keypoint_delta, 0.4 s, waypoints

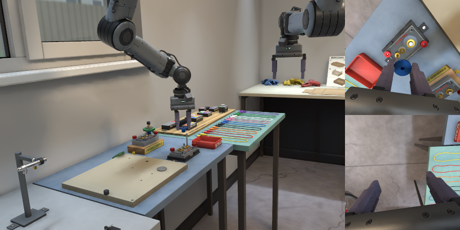R 454 140 1260, 0 100 0, -92 0 40, 94. L 26 320 1242, -1 100 0, -100 -1 -6, 34. Base. Camera 1239, -1 21 98, 100 6 0

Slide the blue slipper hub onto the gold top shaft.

R500500500499500500499500500 L512502507511500500491500499 B500500500
